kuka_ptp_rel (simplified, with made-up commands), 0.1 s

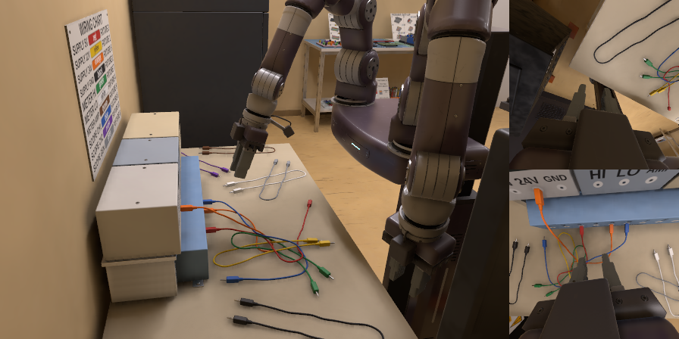R joints -34 15 42 92 -30 16 53, 435 26 982, 32 5 -95, 13 -99 -1, 30. L joints 61 20 32 106 -1 34 -37, 200 445 956, -10 -18 -98, 41 -90 12, 32. Torso joints 771. Base. Camera 551 933 1415, -15 -89 -43, -99 16 1

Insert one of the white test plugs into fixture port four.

R: PTP_REL {A1 1.73, A2 -4.52, A3 4.71, A4 1.82, A5 -4.74, A6 -2.33, A7 2.31}
